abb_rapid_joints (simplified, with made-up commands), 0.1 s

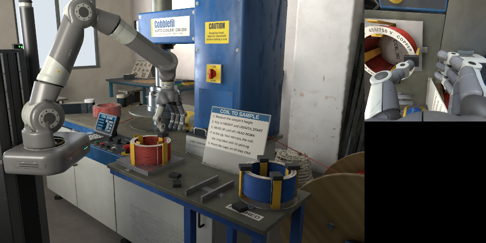R joints -49 19 -11 106 -13 64 -35, 451 331 139, 2 1 -100, 58 81 2, 54, tips 0 -39 175, 30 38 178, 0 38 178, -30 38 178. Torso joints 666. Base. Camera 712 -1057 496, -14 96 -23, 99 14 -1
MoveAbsJ [-49.2,19.1,-10.6,105.6,-13.2,63.8,-34.7], v10, fine, tool0;
g_MoveTo 54.1;
Set_thumb [0.0,-39.4,174.6];
Set_index [30.3,37.8,178.2];
Set_middle [0.0,38.0,178.4];
Set_ring [-30.3,37.8,177.9];
Set_torso [666.1];
Set_base [0.0,0.0,0.0];

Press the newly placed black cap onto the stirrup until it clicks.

MoveAbsJ [-48.9,20.3,-10.4,107.1,-11.5,59.7,-33.9], v100, fine, tool0;
g_MoveTo 54.4;
Set_thumb [0.0,-39.9,176.1];
Set_index [30.3,38.0,178.2];
Set_middle [0.0,37.7,178.4];
Set_ring [-30.3,37.9,177.9];
Set_torso [664.3];
Set_base [0.1,0.0,0.0];
